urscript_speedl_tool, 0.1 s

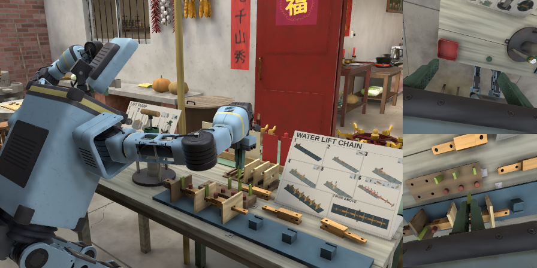R 137 493 1235, 0 100 0, 76 0 -65, 5. L -506 281 1694, 0 100 0, 76 0 -65, 110. Base. Camera 648, -1 29 96, 100 2 0

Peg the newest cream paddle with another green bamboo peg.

speedl(in_tool([-0.093, 0.195, 0.000, 0.00, 0.00, 0.00]), a=5) # right
rq_move(255) # right
speedl(in_tool([0.000, 0.000, 0.000, 0.00, 0.00, 0.00]), a=5) # left
rq_move(0) # left
set_base([0.000, 0.000, 0.00])
